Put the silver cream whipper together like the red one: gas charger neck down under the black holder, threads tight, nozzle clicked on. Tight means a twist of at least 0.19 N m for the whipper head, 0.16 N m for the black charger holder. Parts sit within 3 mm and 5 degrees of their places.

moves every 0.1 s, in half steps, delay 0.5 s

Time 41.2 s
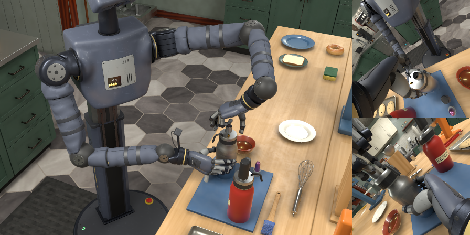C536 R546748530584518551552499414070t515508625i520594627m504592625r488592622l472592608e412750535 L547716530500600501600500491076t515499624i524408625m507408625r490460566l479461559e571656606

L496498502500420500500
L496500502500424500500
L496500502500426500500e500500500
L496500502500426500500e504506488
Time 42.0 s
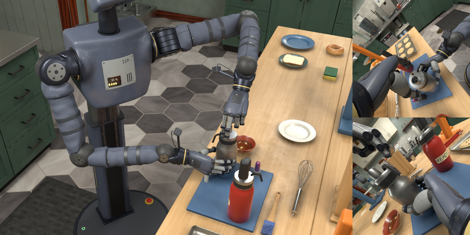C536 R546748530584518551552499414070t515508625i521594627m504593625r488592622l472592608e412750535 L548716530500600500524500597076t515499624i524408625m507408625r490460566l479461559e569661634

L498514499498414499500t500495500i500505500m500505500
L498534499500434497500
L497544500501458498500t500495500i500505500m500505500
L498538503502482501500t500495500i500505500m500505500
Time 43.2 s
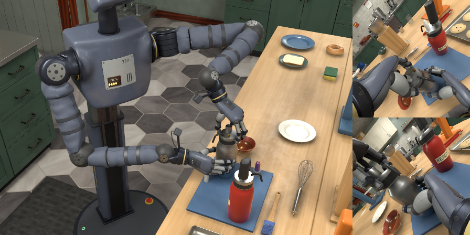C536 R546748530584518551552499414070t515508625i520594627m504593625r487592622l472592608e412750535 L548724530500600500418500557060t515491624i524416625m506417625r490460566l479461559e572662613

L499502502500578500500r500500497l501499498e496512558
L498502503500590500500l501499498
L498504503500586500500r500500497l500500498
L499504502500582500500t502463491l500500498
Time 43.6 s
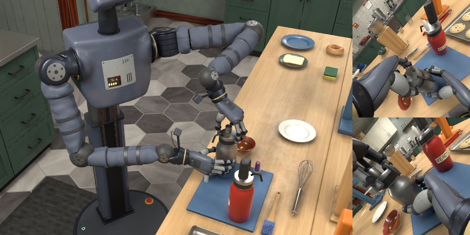C536 R546748530584518551552499414070t515508625i520594627m504593625r487592622l472592608e412750536 L548725530500600500421500561057t515489624i524417625m506418625r490460563l479461557e572663616

L499504502500578500500
L499502502499574502500r500499498l500499498
L499502502499574502500
L499502502497576500500
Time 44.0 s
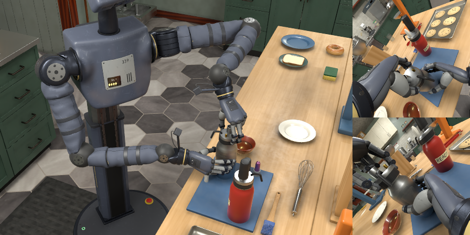C536 R546748530584518551552499414070t515508625i520594627m504593625r487592622l472592608e412750536 L548725530500600501459499591056t515489624i523417625m506418625r490460561l479460555e571666628

L496502502500578500500r500499499l500499499e511508446
L496504502500582500500
L497504500500594500500
L496504502500602500500m500519495r499499499
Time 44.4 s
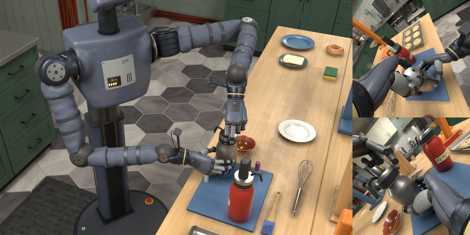C536 R546748530584518551552499414070t515508625i520594627m504593625r487592622l472592608e412750536 L548725530500600501516499599056t515489624i524417625m506418625r490460558l479460553e570668633

L496504502502606501500
L496504502502606501500
L496504502502606501500e486500380
L498504503500606500500e480488383
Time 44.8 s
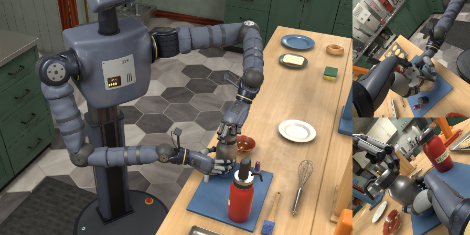C536 R546748530584518551552499414071t515508625i520594627m504593625r487592622l472592608e412751536 L548725530501600501569499573056t515488624i524417625m506418625r490458557l478459551e572669626

L498502503501608498500
L498504503501608498500e472496404
L496504502503606500500e468474414
L498502503501604498500e465452424
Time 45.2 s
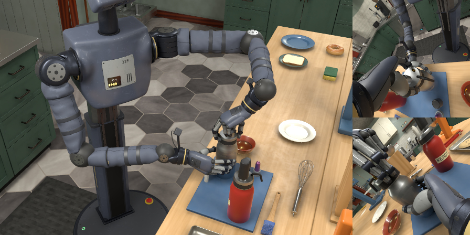C536 R546748530584518551552499414071t515508625i520594627m504593625r487592622l472592608e412751536 L548725530500600500600500502056t514489624i524417625m506418625r490458556l478458551e572671607

L498502503501606498500e468458441
L498502503501598498500t502475496i499513499m500512498e473468454
L498502503501576498500t500494500i500503500m500503500
L499502504501550498500t500501500i500499500m500499500e488492479
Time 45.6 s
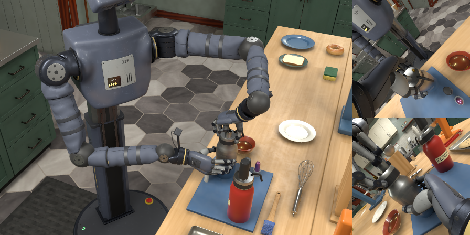C536 R546748530584518551552499414071t515508625i520594627m504593625r487592622l472592608e412750536 L547725530500600499562500422056t514489624i524418625m506418625r490458556l478458551e567666585

L500502503502524501500t500502500i500498500m500498500
Lt500502500i500496500m500496500
L497502500500500500500t500505500i500495500m500495500r500500501l500500501
Lt501510500i500491500m500491500r500500503
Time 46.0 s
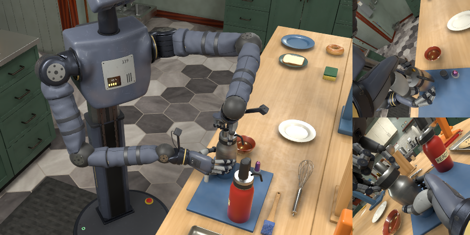C536 R546748530584517551552499414071t515508625i520594627m504593625r487592622l472592608e412750536 L547725530501600500492500400057t514489624i524417625m506418625r490458556l478458551e563658579

Lt501507500i500495500m500494500r500501503l501502505
Lt501503500r500502507l500501503
L498496503t500499500l501502505
L498480503r500500504l501501504
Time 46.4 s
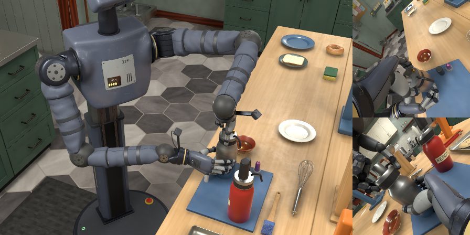C536 R546748530584518551552499414071t515508625i520594627m504593625r487592622l472592608e412751536 L548725530500600500476500403062t514492624i524415625m506416625r490458556l478458551e563657579

L496464502500494500500t500499500r500500502l501501504e486472488
L496460502500476500500t500499500r500500502e483466486
L496464502498452499500e491486489
L496482502498426499500e499506494
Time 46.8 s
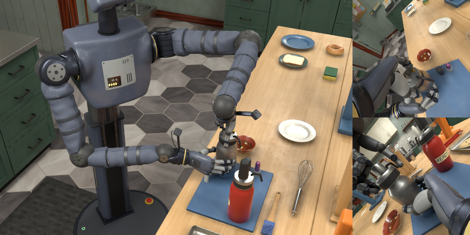C536 R546748530584518551552499414070t515508625i520594627m504593625r487592622l472592608e412751535 L548725530500600500476500403077t515500624i524408625m506408625r490460562l478460555e563657579

L499496502500406500500e504514501
L500500503500398500500
L499502504500394500500
L498502506499394502500
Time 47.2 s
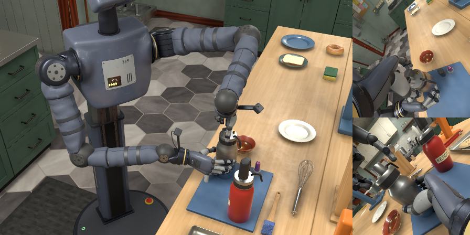C536 R546748530584517551552499414070t515508625i520594627m504593625r487592622l472592608e412750536 L547718530500600500489500401076t515499624i524408625m506408625r490460565l479461559e562651580

L498502503497394500500e519514553
L498500503498394499500
L498500503500394500500
L497500505499394502500
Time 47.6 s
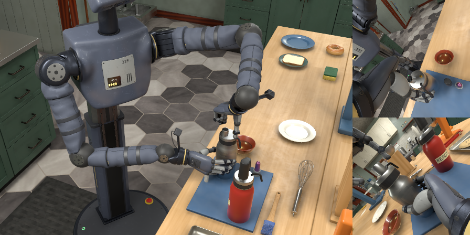C536 R546748530584517551552499414070t515508625i520594627m504593625r487592622l472592608e412750536 L548716530501600500557499418076t515499624i524408625m506408625r490460566l479461559e565654587

L498500503498394499500e506508578
L498500503498394499500
L496500502498398499500e495498563
L495502504498410499500
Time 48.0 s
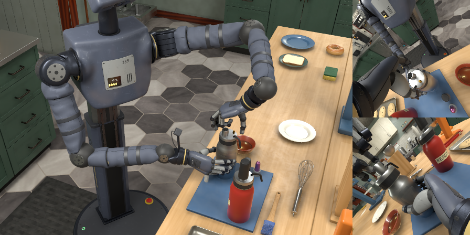C536 R546748530584518551552499414070t515508625i520594627m504593625r487592622l472592608e412751535 L548716530501600500599499486076t515499624i524408625m506408625r490460566l479461559e570656605

L496500502498420499500
L496500502499424502500
L495500504499426502500e499500504
L495500504500428500500e504508488
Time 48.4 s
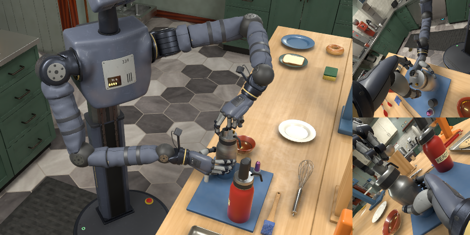C536 R546748530584518551552499414070t515508625i520594627m504593625r487592622l472592608e412750535 L548716530500600500578499563076t515499624i524408625m506408625r490460566l479461559e571658625

L496502502500426500500e508514474
L497502500500422500500e512514459
L497500500500418500500e513506443
L497500500500410500500
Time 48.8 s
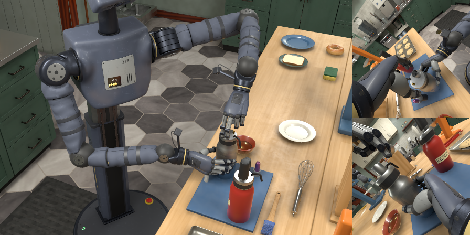C536 R546748530584518551552499414070t515508625i520594627m504593625r487592622l472592608e412751535 L548716530500600500527500596076t515499624i524408625m506408625r490460566l479461559e569659634

L496500499500402500500
L496500499500398500500
L496502499500394500500e491458371
L497502500501392498500
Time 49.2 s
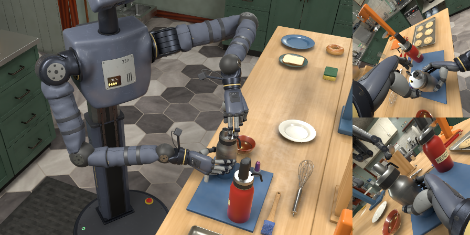C536 R546748530584518551552499414070t515508625i520594627m504593625r487592622l472592608e412750536 L548716530500600500470500595076t515499624i524408625m506408625r490460566l479461559e571663630

L497500500503392500500e470462379
L496502502502394501500e457446391
L498502503503396500500t500498500i500502500m500502500e452442408
L498516503501414498500t500495500i500506500m500505500e466476430
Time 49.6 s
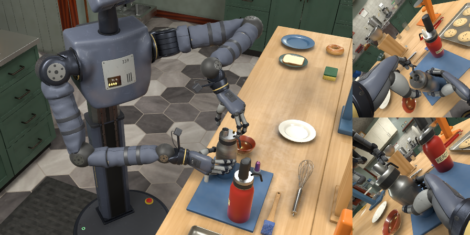C536 R546748530584518551552499414070t515508625i520594627m504593625r487592622l472592608e412750536 L548716530499600499419500558076t515499624i524408625m506408625r490460566l479461559e571659615

L499536502500438500500e482512446
L498544503502464501500t500495500i500506500m500505500
L499536502500486500500t500495500i500506500m500505500
L498522503i500505500m500505500
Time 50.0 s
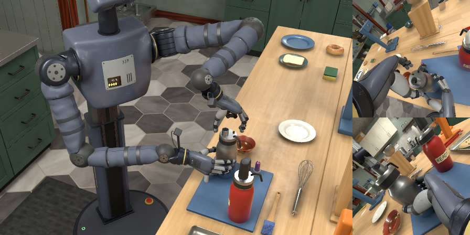C536 R546748530584518551552499414070t515508625i520594627m504593625r487592622l472592608e412750536 L548717530500600499404500471076t515499624i524408625m506408625r490460566l479461559e563646588

Lt500496500i500501500m500505500
Lt500501500m500501500
Lt500490500i499506500m500504499r500500499l500500499
Lt501476497i499513499m500511498r500500497l500500498
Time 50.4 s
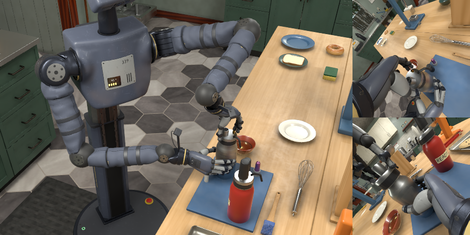C536 R546748530584518551552499414070t515508625i520594627m504593625r487592622l472592608e412751536 L548724530500600500423500436064t515493624i524415625m506414625r490460566l479461559e561649581

L497500500500512500500t502463493i498519498m500517496l501500497
L497500500500528500500t502464492i498519497m500517496r500500497l501499497
L498502503500556500500t502463491i498521496m500519495r500500497
L499502504500584500500l501499498e512494535
L498500503498598499500i499520497r500500497l500500498
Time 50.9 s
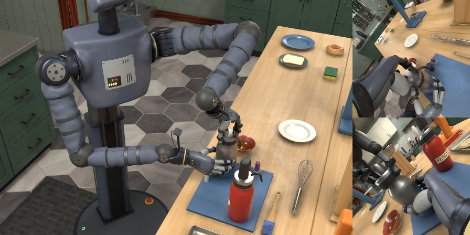C536 R546748530584518551552499414070t515508625i520594627m504593625r487592622l472592608e412750536 L548725530501600500424500435060t515491624i524417625m506417625r490460566l479461559e562649581

L498500503498604499500
L498502503500606500500m499518496r500499497l500500498e533534592
L499502504500608500500
L500502503498606499500r500499498l500499498e521556610
